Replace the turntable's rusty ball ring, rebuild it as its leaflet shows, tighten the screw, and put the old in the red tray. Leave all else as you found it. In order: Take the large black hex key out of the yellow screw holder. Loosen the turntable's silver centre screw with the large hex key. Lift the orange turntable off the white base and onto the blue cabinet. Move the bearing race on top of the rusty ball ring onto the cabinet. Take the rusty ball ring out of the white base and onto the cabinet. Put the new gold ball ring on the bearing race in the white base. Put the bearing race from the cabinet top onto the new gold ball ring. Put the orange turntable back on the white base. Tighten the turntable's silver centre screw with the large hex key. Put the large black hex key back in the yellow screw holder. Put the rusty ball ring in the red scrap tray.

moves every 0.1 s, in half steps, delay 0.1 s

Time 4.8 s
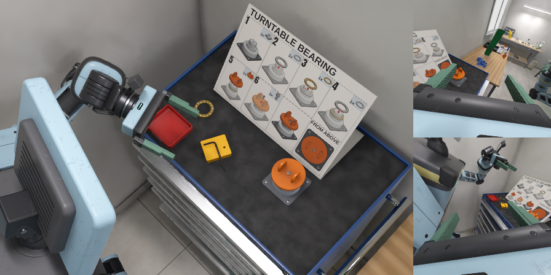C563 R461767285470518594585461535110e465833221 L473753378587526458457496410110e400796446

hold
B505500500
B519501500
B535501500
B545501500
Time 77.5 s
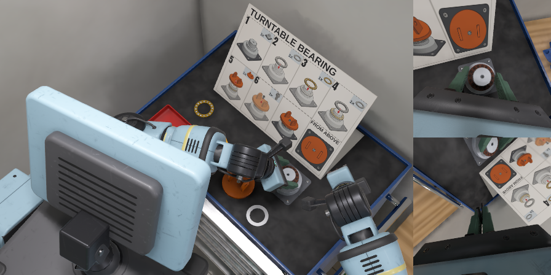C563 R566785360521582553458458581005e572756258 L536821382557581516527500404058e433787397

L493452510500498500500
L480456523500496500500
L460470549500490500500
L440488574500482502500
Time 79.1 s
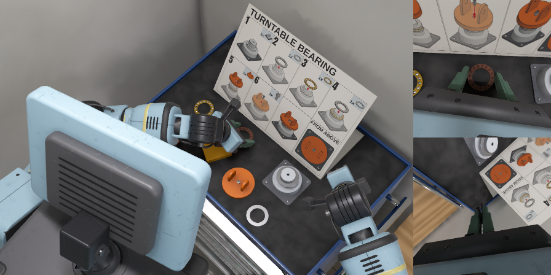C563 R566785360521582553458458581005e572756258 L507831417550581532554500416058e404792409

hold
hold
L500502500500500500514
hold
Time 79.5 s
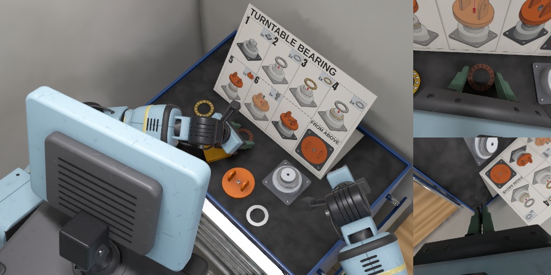C563 R566785360521582553458458581005e572756258 L507832417550581532554501416062e404793409

hold
hold
hold
hold
L502480500
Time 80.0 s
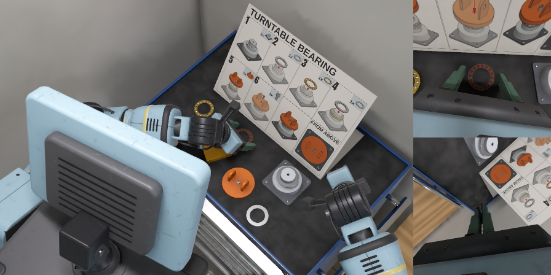C563 R566785360521582553458458581005e572756258 L507832417550581532554501416072e404793409

L500458502
L491434509500498500500
L477426518498494500500
L453436537498488502500
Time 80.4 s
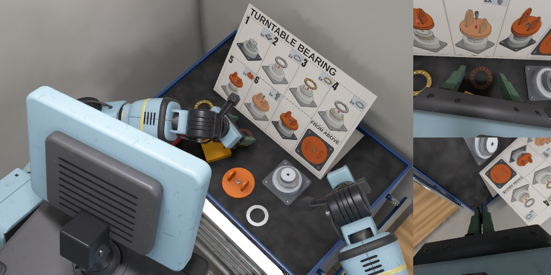C563 R566785360521582554458458581005e572756258 L506822418549581533555500416072e404789411

L432456553498482502500
L421478564498480502500
L417494568500480502500e433486513
L419506566500480502500
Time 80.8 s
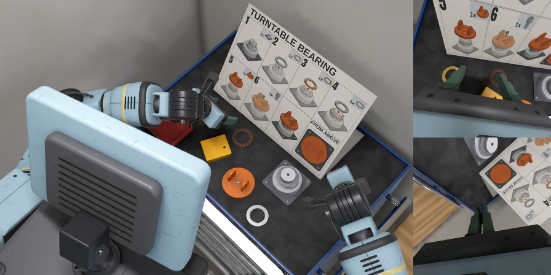C563 R566785360521582553458458581005e572756258 L491813430544582538565500424072e394784414

L429516559500480500500
L453534539500486500500
L474542520
L489538509500498502500
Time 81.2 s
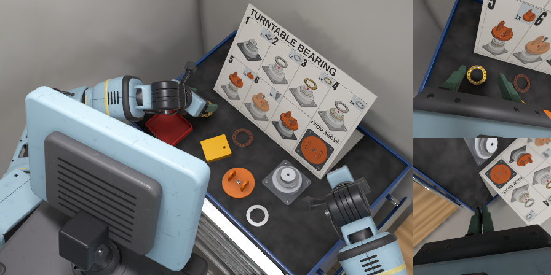C563 R566785360521582553458458581005e572756258 L478818440539582543574500432072e381784415

L498526502
L502516500
L502508500
L500502500
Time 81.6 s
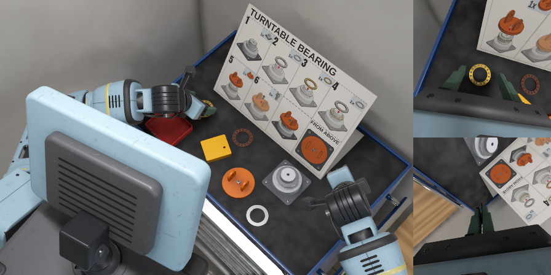C563 R566785360521582553458458581005e572756258 L477823441538582543574501433072e380787414

hold
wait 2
L504518506500500500506
L507536511
L505542508
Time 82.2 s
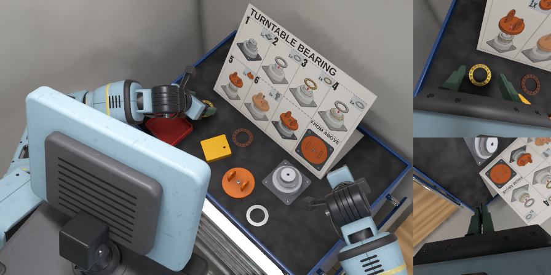C563 R566785360521582554458458581005e572756258 L478824441538582543574500433078e380787414

L504530504
L500516500
hold
L500502500
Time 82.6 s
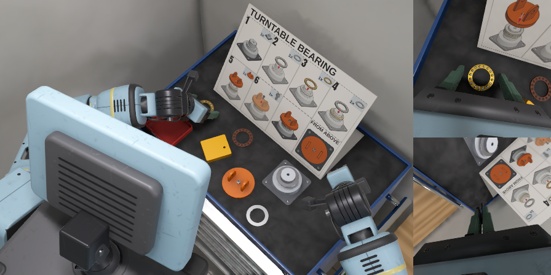C563 R566785360521582553458458581005e572756258 L479831442538582543574501433078e381790413

hold
L500500500500500500473
hold
hold
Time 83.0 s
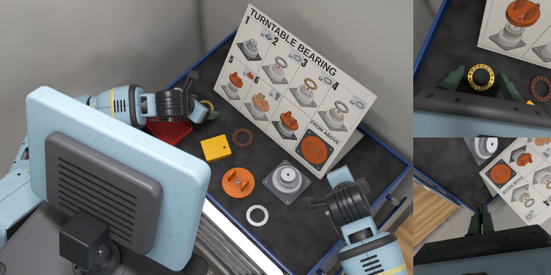C563 R566785360521582553458458581005e572756258 L479831442538582543574501433070e381790413

hold
hold
hold
L500478500
L500452498
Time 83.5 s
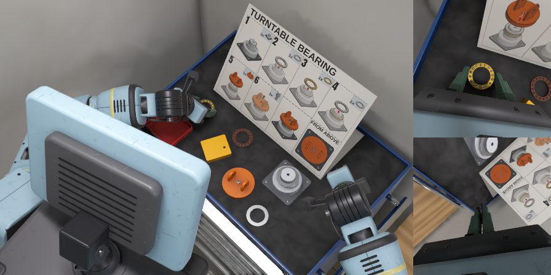C563 R566785360521582553458458581005e572756258 L478831442538582543574501433056e381790413

L509428491500502500500
L520422477498506500500
L542432455498512502500
L561454434498516502500e558476504
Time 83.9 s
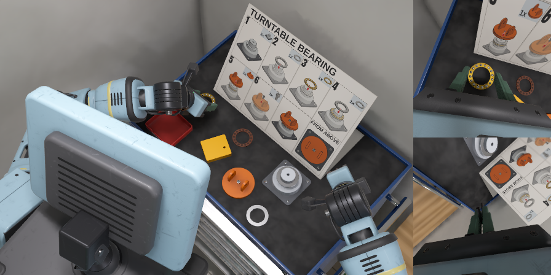C563 R566785360521582553458458581005e572756258 L481816439540582541572500430056e386784415

L572476423500520502500
L576492420500522502500
L576500418498522502500
L576500418498522500500
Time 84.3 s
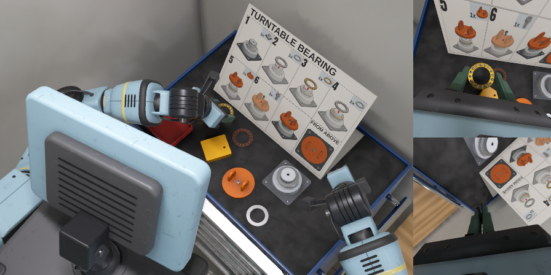C563 R566785360521582553459458581005e572756258 L495812425543583535562501422056e397782414

L577500416500522498500
L577500416500522498500
L576498418500522498500
L576498418500522498500
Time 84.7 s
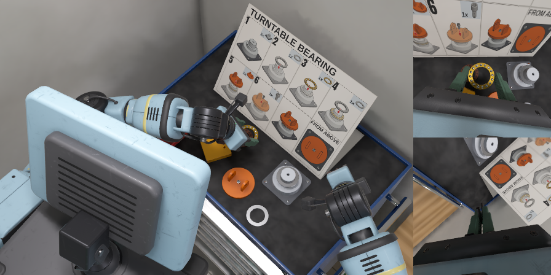C563 R566785360521582553458458581005e572756258 L511812407548583527549500413056e412783410

L577500416500522498500
L574500417500522498500
L566502429500518498500
L553504442500516498500
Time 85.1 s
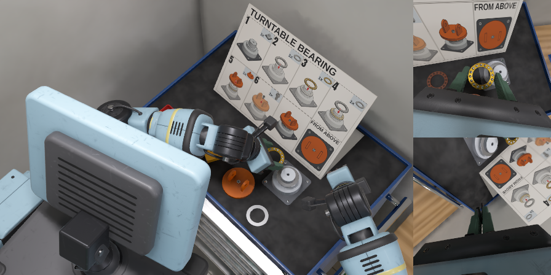C563 R566785360521582553458458581005e572756258 L528812389553583519534500406056e427782402

L531508464
L513512487500504498500
L502512496
L500508500
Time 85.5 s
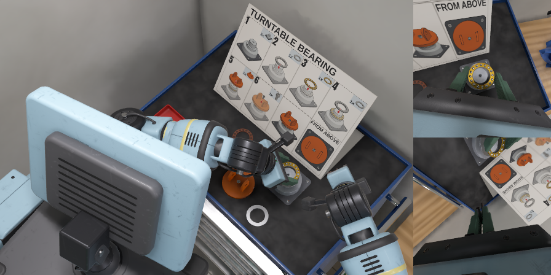C563 R566785360521582553458458581005e572756258 L536814381555582515527500404056e434783397

L500504500
hold
hold
hold
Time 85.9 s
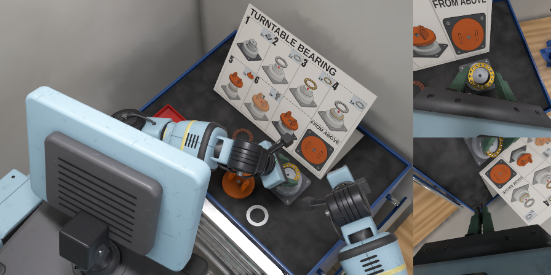C563 R566785360521582553458458581005e572756258 L535815381555582515527500404056e434783397

L500502502
L500506504
L500510504
L500510502
L500510502
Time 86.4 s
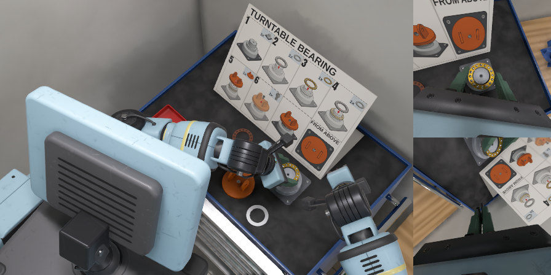C563 R566785360521582553458458581005e572756258 L535816381555582515527500404056e433783397

L500510500
L500510500
L500510500
L500510500
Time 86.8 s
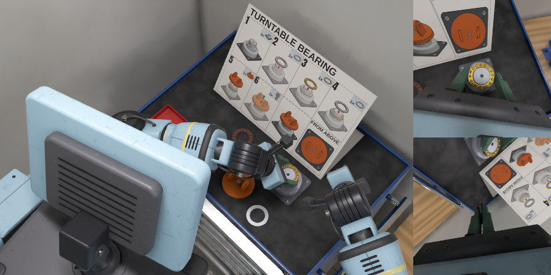C563 R566785360521582553458458581005e572756258 L536819381555582515527500404056e433785397

L498510500
L498510500
hold
hold
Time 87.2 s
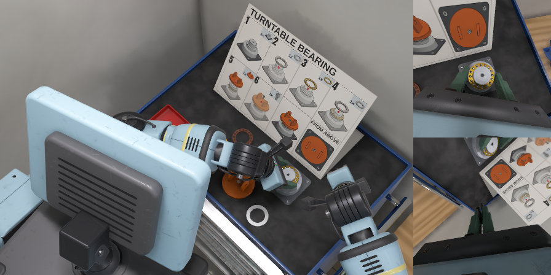C563 R566785360521582553458458581005e572756258 L535820381555582515527500404056e433786397

L500500500500500500516
hold
hold
L500500500
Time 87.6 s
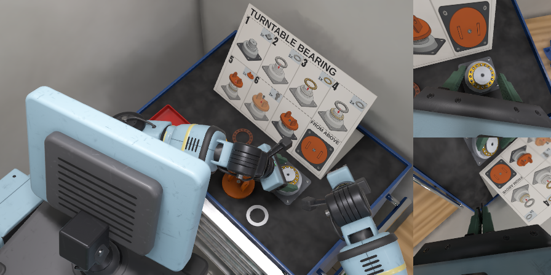C563 R566785360521582553458458581005e572756258 L535821381555582515527500404072e433786397

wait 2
L498480500
L494462494
L476462472500504500500
L454478448500508502500
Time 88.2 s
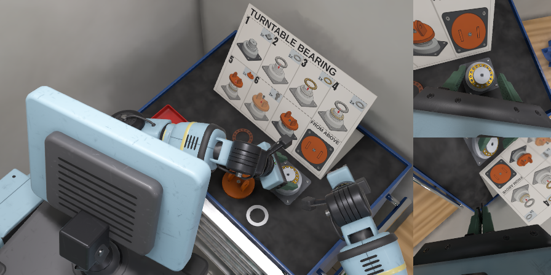C563 R566785360521582553458458581005e572756258 L535816381556582515527500404072e433784397

L437488433500510502500
L430498424500510502500
L430508424500512502500
L437518429500510502500
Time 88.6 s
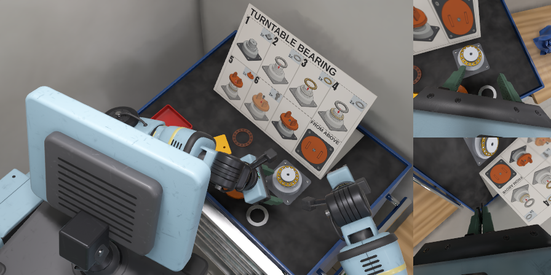C563 R566785360521582553458458581005e572756258 L523813368556582512520500402072e428785400

L457534453500508502500
L478544474
L493540489
L498528498
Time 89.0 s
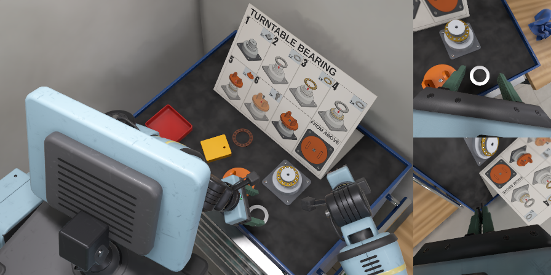C563 R566785360521582553458458581005e572756258 L513819357556583508514500401072e425790400

L500516502
L500508500
hold
hold
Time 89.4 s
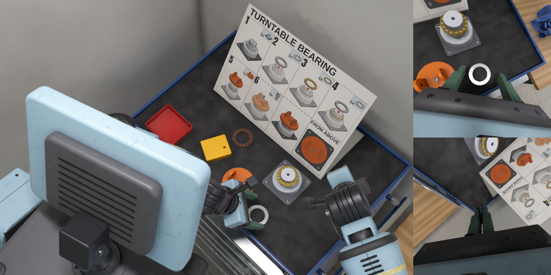C563 R566785360521582553458458581005e572756258 L513823357556583508514500401072e424793400

hold
L506520502500500500506
L512538505
L510540505
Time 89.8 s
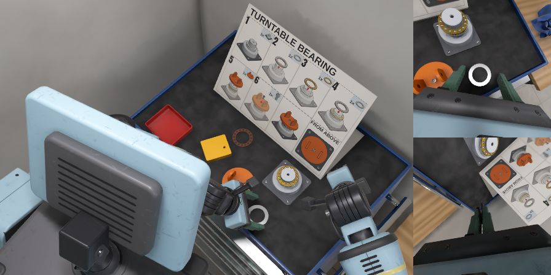C563 R566785360521582553458458581005e572756258 L514826357555583508514500401078e424793399

L506530502
L502518500
hold
hold
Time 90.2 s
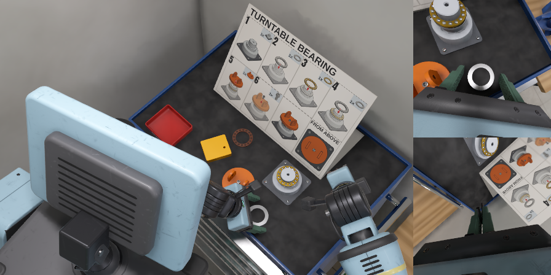C563 R566785360521582553458458581005e572756258 L515832357556583508514500401078e423796398

hold
L500500500500500500474
hold
hold
hold
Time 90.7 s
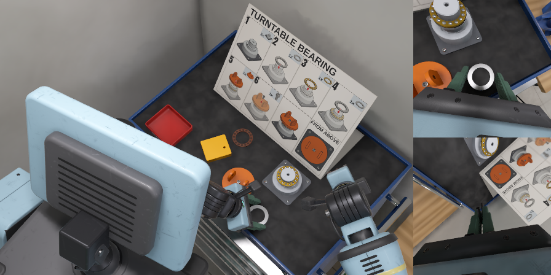C563 R566785360521582553458458581005e572756258 L515832357556583508514500401059e423796398

hold
hold
L500500502500500500493
L500500502500500500504
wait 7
L500480498e506484506
L500456500
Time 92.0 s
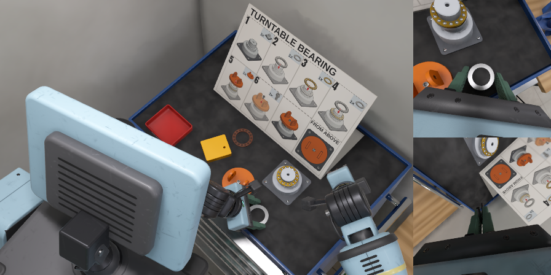C563 R566785360521582553458458581005e572756258 L515830358556583508514500401058e423795399

L507432509
L517422517500498500500
L535430539500494500500
L554448560500490500500
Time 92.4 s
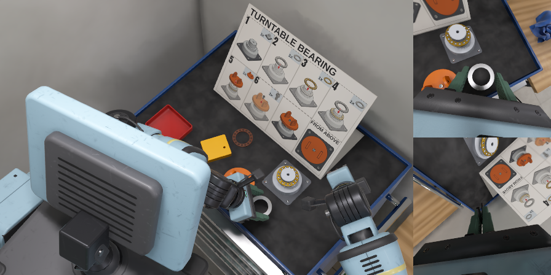C563 R566785360521582554458458581005e572756258 L517817360556583509515500401058e426789400

L564472575500488500500
L568488575500488500500
L559500569500490498500
L546506552500492498500
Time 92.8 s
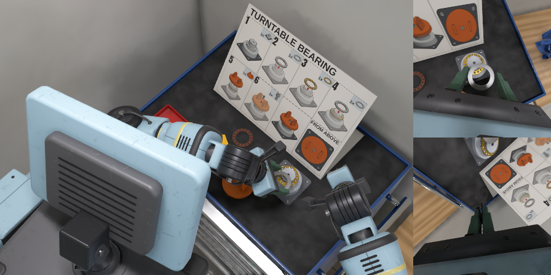C563 R566785360521582553459458581005e572756258 L531812376554583513524500403058e432782399

L526512532
L511512513
L502512504
L500508500500498500500
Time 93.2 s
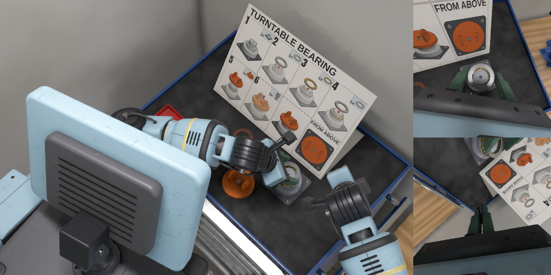C563 R566785360521582553458458581005e572756258 L536814382554583515526500403058e434781397

hold
hold
hold
L500504500
L498508500
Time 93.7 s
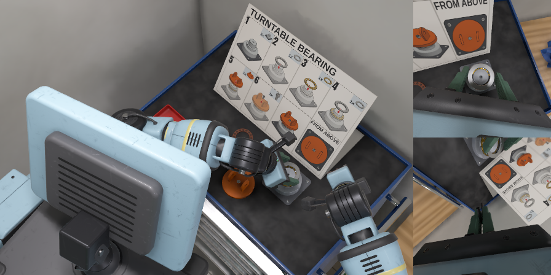C563 R566785360521582553458458581005e572756258 L536815382554583515527500404058e434782397

L498510500
L498510500
L500508500
L500508500
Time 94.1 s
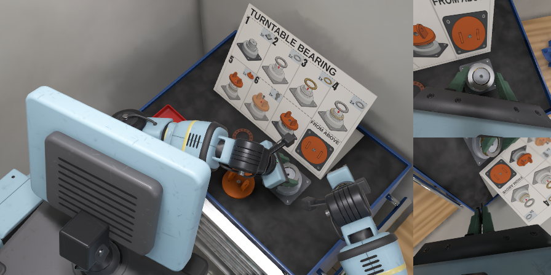C563 R566785360521582553458458581005e572756258 L536817382554583515527500404058e434783397

L500508500
L500508500
L500506500
L500504500
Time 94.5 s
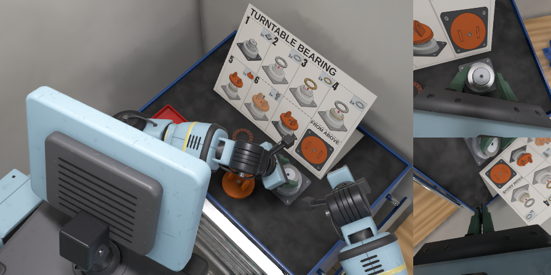C563 R566785360521582553458458581005e572756258 L536818381554583515527500404058e434784397

hold
hold
L500500500500500500514
hold
